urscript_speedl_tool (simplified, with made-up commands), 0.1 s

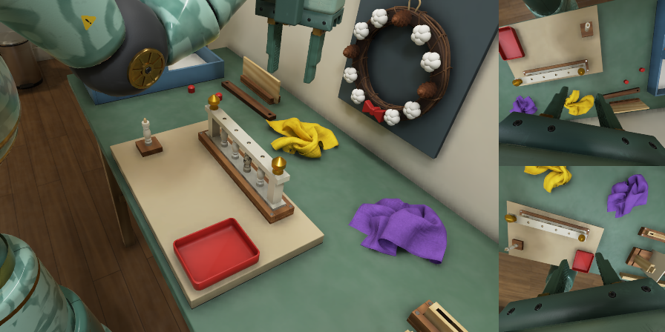R 76 230 518, 0 100 0, 87 0 -50, 50. L -59 232 744, 1 100 0, -14 1 99, 51. Base. Camera 561, 3 63 77, 100 -5 0

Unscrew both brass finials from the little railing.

right: speedl(in_tool([0.003, 0.002, 0.086, 0.00, 0.00, 0.00]), a=5)
right: rq_move(139)
left: speedl(in_tool([0.000, 0.002, 0.087, 0.00, 0.00, 0.00]), a=5)
left: rq_move(137)
set_base([0.000, 0.000, 0.00])
